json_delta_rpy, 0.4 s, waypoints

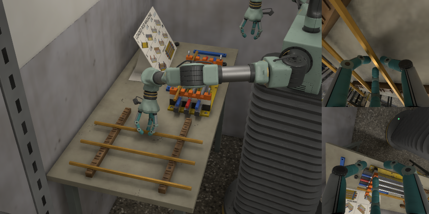R 330 -330 236, 0 0 -100, -1 100 0, 46, tips 0 -31 147, 27 15 147, -27 16 147. L 570 386 27, -7 39 -92, 16 -90 -39, 25, tips 0 21 146, 18 -11 146, -18 -10 146. Base. Camera -78 1553 1119, 36 -73 -58, -90 -44 0

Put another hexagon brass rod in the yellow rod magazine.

{"right": {"position": {"x": 0.0, "y": 0.1, "z": 0.0}, "thumb": {"thumb_x": 0.0, "thumb_y": -0.3, "thumb_z": -0.4}, "index": {"index_x": 0.0, "index_y": -0.5, "index_z": -0.2}, "middle": {"middle_x": 0.9, "middle_y": -0.6, "middle_z": -0.1}}, "left": {"grip": 0.12, "thumb": {"thumb_x": 0.0, "thumb_y": 0.2, "thumb_z": 0.1}, "index": {"index_x": -6.1, "index_y": 3.6, "index_z": 0.2}, "middle": {"middle_x": 5.8, "middle_y": 2.8, "middle_z": 0.2}}, "base": {"forward": -0.2, "left": 0.1, "turn_left": 0.0}}
